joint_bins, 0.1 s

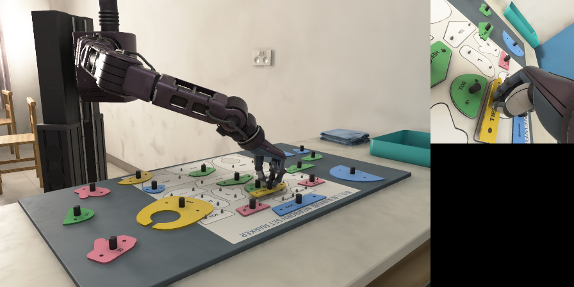R joints 77 58 -97 67 111 -36 -39, 587 -335 43, 6 -4 -100, 82 57 3, 7, tips 13 28 105, 20 46 105, 5 49 105, -9 34 50, -18 34 46. Torso joints 638. Base. Camera 583 -1170 333, -15 96 -23, 99 15 0

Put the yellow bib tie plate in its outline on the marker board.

126 127 129 126 129 129 127 0 128 128 128 128 128 128 128 128 128 128 128 128 128 128 128 128 128 128 128
